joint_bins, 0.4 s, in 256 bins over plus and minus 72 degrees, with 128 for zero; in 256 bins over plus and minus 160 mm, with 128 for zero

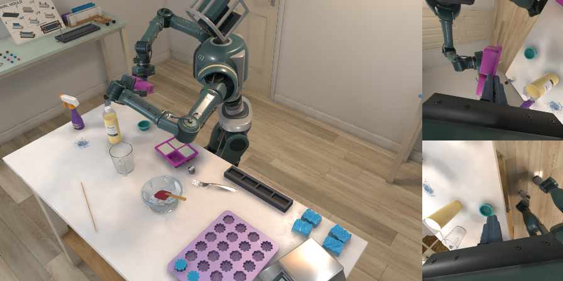R joints 105 26 -100 106 -77 65 -61, 421 7 1078, 6 30 -95, -64 -72 -27, 0. L joints 81 72 -59 97 144 -84 7, 415 242 1236, -5 -87 -49, 41 43 -80, 3. Torso joints 458. Base. Camera 50 1548 2053, 2 -76 -65, -100 -1 -2

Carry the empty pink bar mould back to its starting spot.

128 128 128 128 128 128 128 0 144 114 133 106 107 119 94 0 128 128 128 128
